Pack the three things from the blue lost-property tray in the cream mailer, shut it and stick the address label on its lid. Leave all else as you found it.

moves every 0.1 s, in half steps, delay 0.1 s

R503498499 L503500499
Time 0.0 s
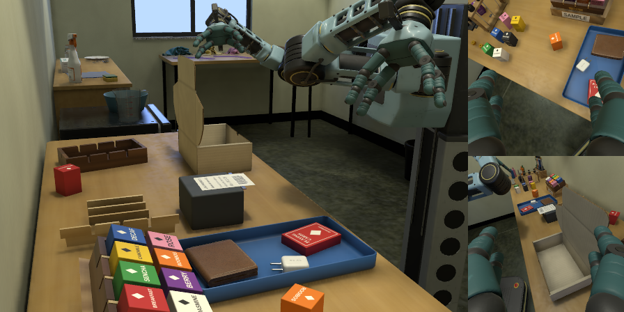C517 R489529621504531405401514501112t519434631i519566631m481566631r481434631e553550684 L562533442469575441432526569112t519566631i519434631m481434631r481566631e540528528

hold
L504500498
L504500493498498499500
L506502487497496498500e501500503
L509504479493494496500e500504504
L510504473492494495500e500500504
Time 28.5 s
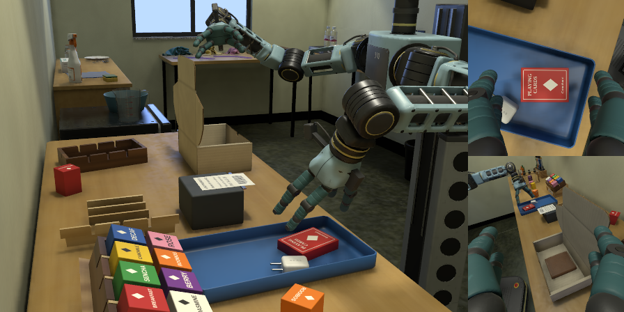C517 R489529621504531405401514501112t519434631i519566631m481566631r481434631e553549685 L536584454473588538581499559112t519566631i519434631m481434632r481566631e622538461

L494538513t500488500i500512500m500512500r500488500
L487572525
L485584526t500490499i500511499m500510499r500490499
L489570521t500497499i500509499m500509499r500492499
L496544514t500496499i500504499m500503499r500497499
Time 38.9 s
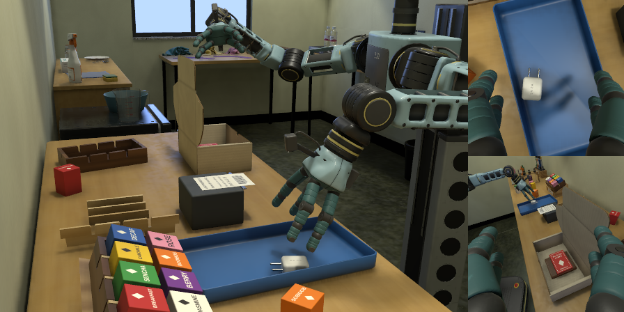C517 R489529621504531405401514501112t519434631i519566631m481566631r481434631e553549685 L526584439451587494487499599112t519566631i519434631m481434631r481566631e627540462

L538510422502426501500e508502503
L538516422503424502500
L536522426502428501500
L527538444502446501500
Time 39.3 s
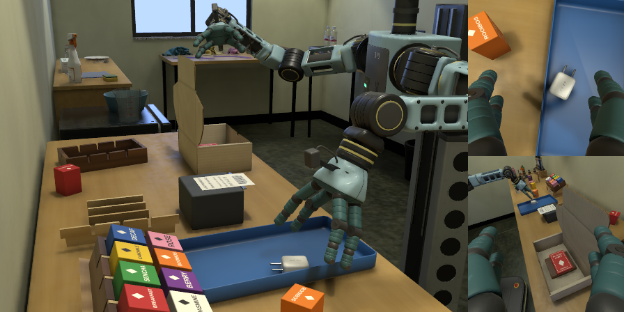C517 R489529621504531405401514501112t519434631i519566631m481566631r481434631e553549685 L532586426456587477449497586112t519566631i519434631m481434631r481566631e629540463

L518550464500466500500
L510548485
L505534496
L501518506
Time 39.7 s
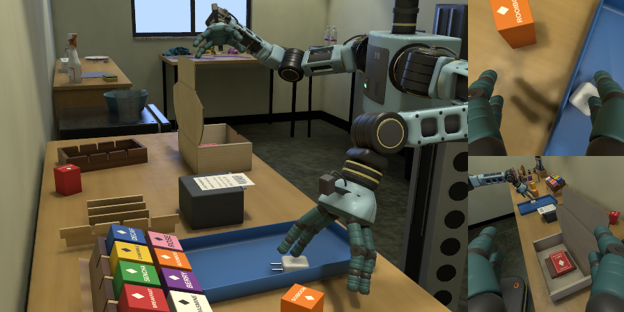C517 R489529621504531405401514501112t519434631i519566631m481566631r481434631e553549685 L535595419461587469433497574112t519566631i519434631m481434631r481566631e628539462

L497506512
L494504520
L493504526498500499500r500499501
L491502530
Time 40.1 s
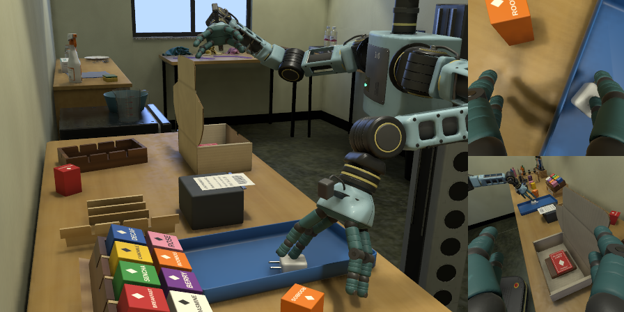C517 R489529621504531405401514501112t519434631i519566631m481566631r481434631e553549685 L534595421461587469433496574112t519566631i519434631m481434631r481567630e628539462

L492502528e496506500
L493502522
L497500512r500497502
L498492506
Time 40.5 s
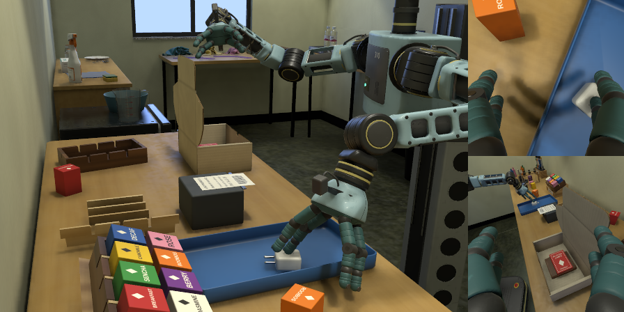C517 R489529621504531405401514501112t519434631i519566631m481566631r481434631e553549685 L533595425461587469432496574112t519566631i519434631m481434631r481568630e628539462

L501480503r500496502
L501460503
L501444503r500498500
L503452502r500500499
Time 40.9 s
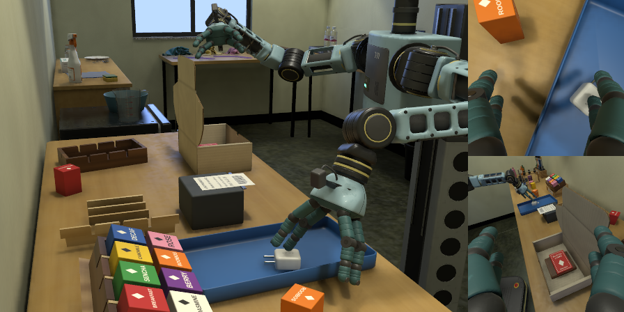C517 R489529621504531405401514501112t519434631i519566631m481566631r481434631e553549685 L532592425461587469433497574112t519566631i519434631m481434631r481565632e628539462

L503470502r500501499
Lr500502499
hold
hold
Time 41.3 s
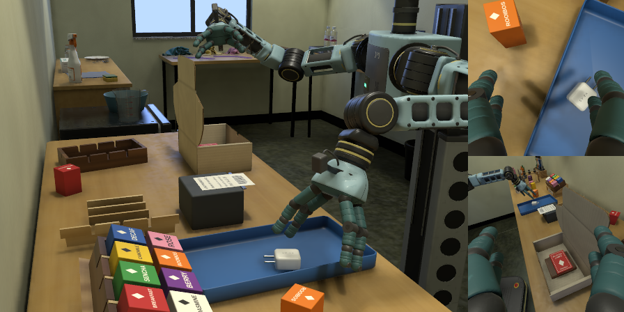C517 R489529621504531405401514501112t519434631i519566631m481566631r481434631e553549685 L533587425461587469433497574112t519566631i519434631m481434631r481566631e628539462

L493494519500526500500t500494500i500506500m500506500r500494500
L483490537498552499500t500488500i500512500m500512500r500488500
L476486551497572501500i500512500r500488500e502506501
L476484556496580500500t500490499i500511500m500510499r500489500e496510500
L475484558497582501500t500490500i500511500m500510500r500489500
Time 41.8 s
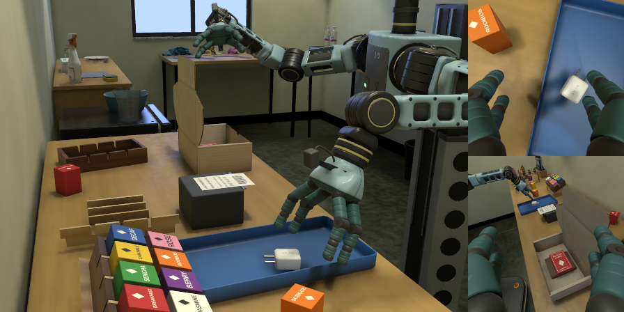C517 R489529621504531405401514501112t519434631i519566631m481566631r481434631e553549685 L530586430456587477450498587096t519555632i519443631m481444632r481556631e629539462

L475486553497578501500t500489500i500512500m500511500r500489500
L481490540497558501500t500499500i500501500m500501500r500499500
Lt500493500i500511500m500511500r500490500
Lt500496500i500504500m500503500r500496500
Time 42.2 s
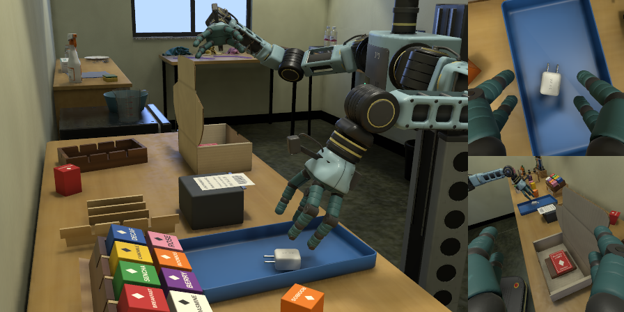C517 R489529621504531405401514501112t519434631i519566631m481566631r481434631e553549685 L526584438450587495490500600074t519545631i519454631m481454632r481545631e627540462

Lm500503500
Lt500495499i500508499m500507499r500492499
Lt500487498i500521497m500521497r500479497
Rt500512500i500488500m500488500r500512500 L493518503500502500500t500490500i500510500m500510500r500490500
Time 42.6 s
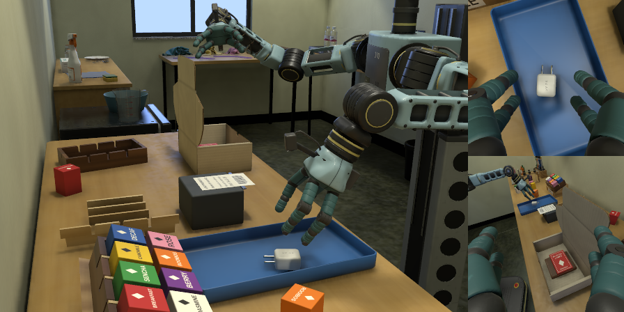C517 R489529621504531405401514501112t519434631i519566631m481566631r481434631e553549685 L525584440450587498496500600064t519540631i519460631m481459632r481540631e627540462

L477554502500506500500t500488500i500512500m500512500r500488500
Rt500511500i500489500m500489500r500511500 L470578502t500490501i500503501m500504501r500496501
Rt500510499i500490499m500490499r500510499 L473578502500506500500t500496500i500504500m500505500r500496500
Rt500511500i500490500m500490500r500510500 L483558501500502500500t500498500
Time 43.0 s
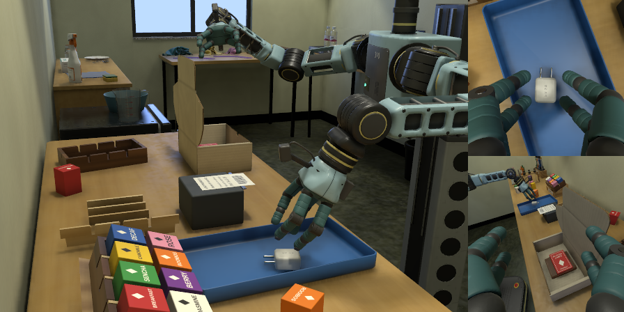C517 R489529621504531405401514501092t519446631i519555632m481555632r481445632e553549685 L522590440450587499498500600034t519525631i519475631m481474631r481525631e624539461

Rt500511500i500489500m500489500r500511500 L494532501t500496499i500508498m500508498r500493498
Rt500512500i500489500m500489500r500511500 L499514502t500492498i500513497m500513497r500487497
Rt500511500i500489500m500489500r500511500 L502506501t500490497i500516495m500518495r500482495
Rt500512500i500489500m500489500r500511500 L502506501
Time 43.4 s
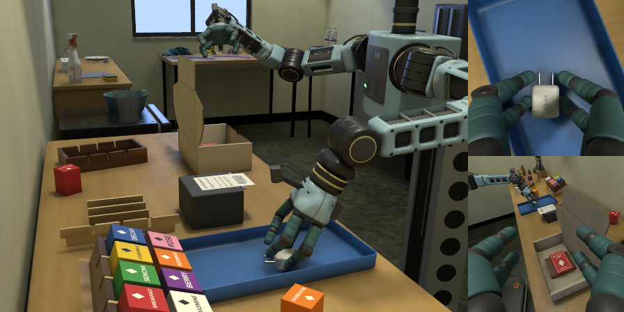C517 R489529621504531405401514501063t519462631i519541631m481541631r481459631e553549685 L520597440450587500499500600018t519518630i519484629m481476631r481523631e621538460

Rt500512500i500488500m500488500r500512500 Lt500505502i500492503m500503500r500498500
Rt500507500i500488500m500488500r500512500 L502506501
Rt500506500i500495500m500495500r500505500 Lm500504500r500498501
Ri500494500m500494500r500506500 L502504501m500505500
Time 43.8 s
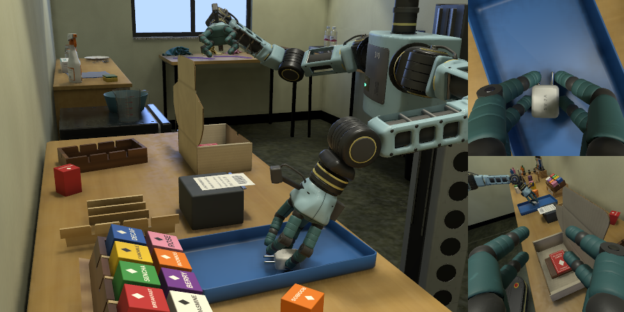C517 R489529621504531405401514501038t519474631i519528632m481528632r481472632e553549685 L520598440450587500499500600022t519520631i519482630m481475631r481524631e621538460

Rt500504499i500495499m500495499r500505499 Lm500506499r500496500
Rt500507498i500489497m500489497r500511497 L502494501m500507499r500495499
Rt500500499i500498500m500498500r500502500 L502484501
Rt500498500 L502450501m500508499r500494499
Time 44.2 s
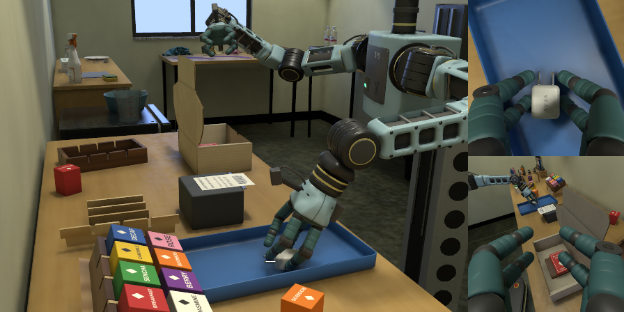C517 R489529621504531405401514501027t519479630i519522631m481522631r481478631e553549685 L520598440450587500499500600026t519521631i519479631m481476632r481524632e621538460

Rt500497501i500503501m500503501r500497501 L502402501500498500500e506502502
L499364516500496500500m500508498r500493498e500502500
L494350539500494500500m500508498r500492498e494498498
L487370575500492500500r500491498e485496497
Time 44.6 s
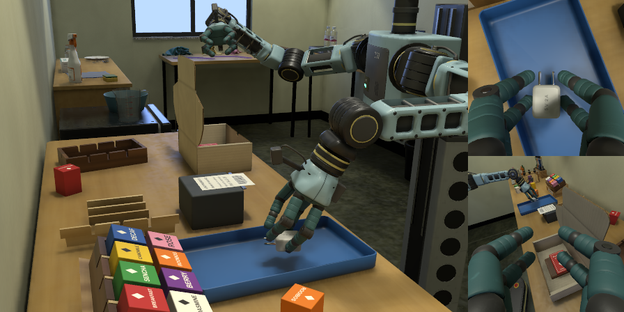C517 R489529621504531405401514501029t519477631i519522631m481522631r481478631e553549685 L520587440450587499498500600026t519521631i519479631m481476632r481525632e622539461

L481410614500492500500m500509498
L476448644500490500500m500509497r500490497
L474476662500490500500
L473490668500490500500m500510497r500489497
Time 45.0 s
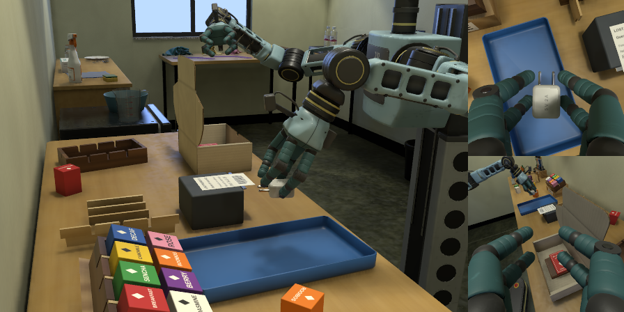C517 R489529621504531405401514501030t519477631i519523631m481523631r481477631e553549685 L517569458451587496493500600026t519521631i519479631m481477632r481524632e618537460

L473496671500492500500r500489497
L473498671502492501500m500511497r500488497
L473498671502492501500r500488496
L472500670502490501500
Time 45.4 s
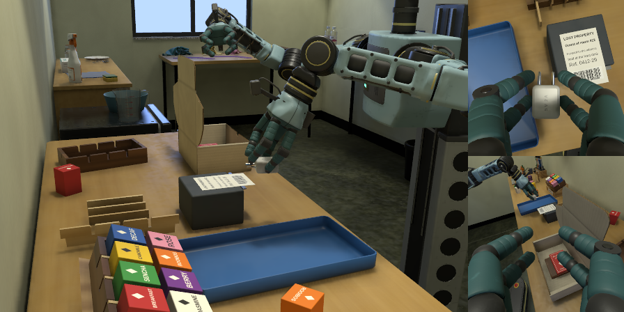C517 R489529621504531405401514501030t519477631i519523631m481523631r481477631e553549685 L512569485451587493487501599026t519521631i519479631m481476632r481524632e606533459

L472498670502490501500m500512496r500487496e364466527
L468498668502490501500e356462538
L465498665500492500500m500513496r500487496e349458557
L461500665500492500500r500486496e345462579
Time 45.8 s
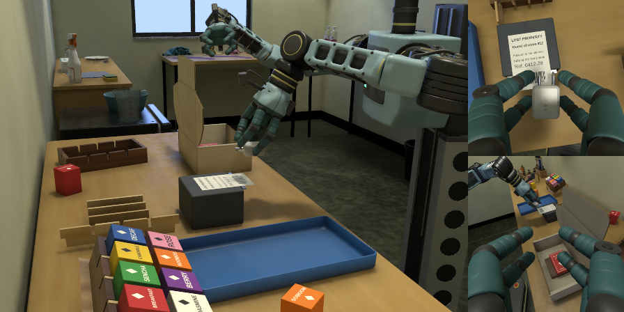C517 R489529621504531405401514501030t519477631i519523631m481523631r481477631e553549685 L507569509451587491482500598026t519521631i519479631m481476631r481524631e590530462

L458502665500490500500m500514496e348468595
L454502663502490501500e359472612
L450502663502490501500r500485496e372474629
L447502661502492501500m500515495r500485495
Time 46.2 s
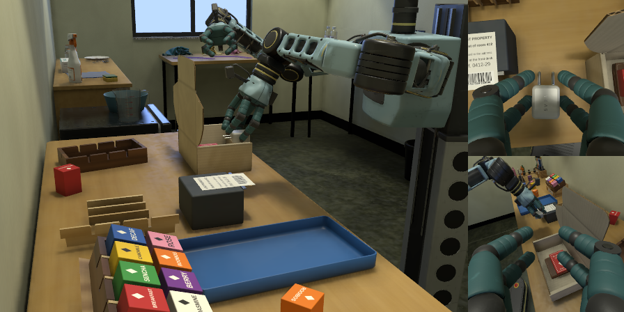C517 R489529621504531405401514501030t519477631i519523631m481523631r481477631e553549685 L500569535452587488477501597026t519521631i519479631m481476631r481524631e565524476

L443504659502492501500r500484495
L445506652502492501500
L447510645502492501500m500516495
L451516635r500483495
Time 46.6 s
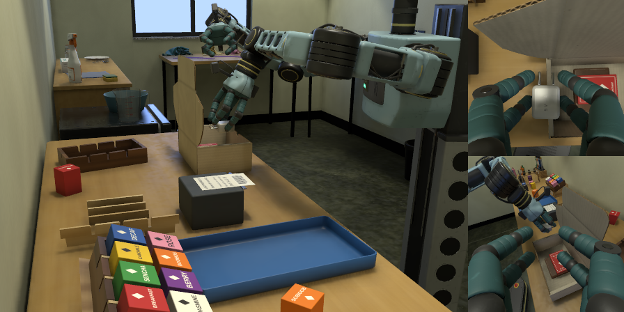C517 R489529621504531405401514501030t519477631i519523631m481523631r481477631e553549685 L489570564453587485471501596026t519521631i519479631m481477631r481523631e545521505

L453520624502496504500
L463518598m500517495
L479512558r500482495
Lr500482494
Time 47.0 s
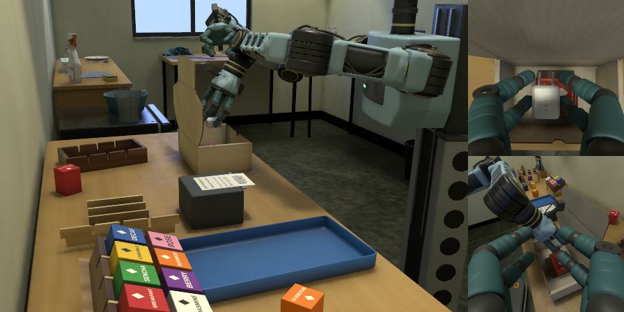C517 R489529621504531405401514501030t519477631i519523631m481523631r481477631e553549685 L483573582454587484469501595026t519521631i519479631m481477631r481523631e541523521

L498500503502500501500m500518494
Lr500481494
Lm500519494
hold
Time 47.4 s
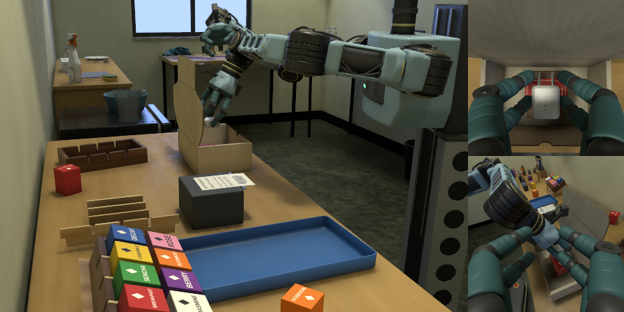C517 R489529621504531405401514501030t519477631i519523631m481523631r481477631e553549685 L481574585453587484468500595026t519521631i519479631m481477631r481523631e541523525

Lr500480494
Lm500520494r500480493
R505498496 L502498494
R506496494 L503498492r500479493
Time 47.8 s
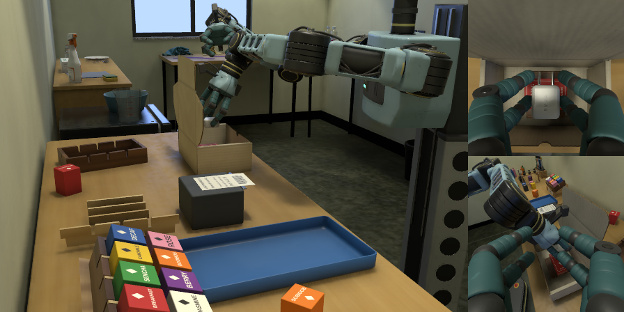C517 R489529621504531405401514501030t519477631i519523631m481523631r481477631e553549685 L481574585453587484468500595026t519521631i519479631m481477631r481523631e541524525

Lm500521493
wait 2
Lm500522492r500478492
L501500498
L501502498
L501524498m500523492
